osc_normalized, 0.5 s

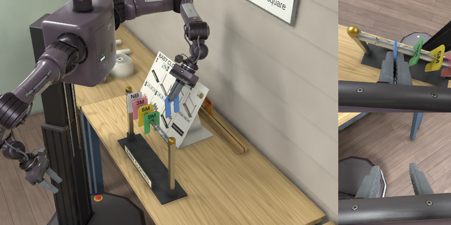R 71 -374 176, 62 17 -77, 26 -97 0, 46. L 398 13 404, -35 -52 -78, -85 53 2, 3. Base. Camera 899 -1525 1430, -26 78 -56, 95 32 0

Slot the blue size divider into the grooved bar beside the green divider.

[0.000, -0.003, -0.001, 0.000, 0.000, 0.000, 0.16, -0.246, -0.243, -0.152, -0.104, 0.040, -0.303, 0.91, 0.000, 0.000, 0.000]
